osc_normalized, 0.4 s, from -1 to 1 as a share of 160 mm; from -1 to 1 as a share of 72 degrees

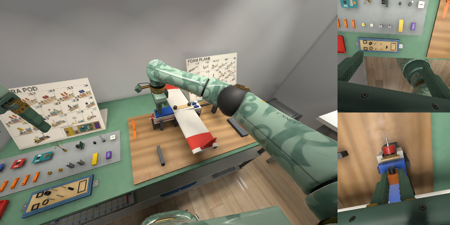R 569 -18 152, 0 2 -100, 98 18 1, 18. L 364 342 330, 0 0 -100, 0 -100 0, 110. Base. Head -8 46. Camera 148 -11 564, 69 -10 -72, -14 -99 0

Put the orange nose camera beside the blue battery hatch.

[-0.002, -0.004, 0.027, 0.000, 0.000, 0.000, 1.00, 0.000, 0.000, 0.000, 0.000, 0.000, 0.000, -1.00, 0.000, 0.000, 0.000, 0.000, 0.000]
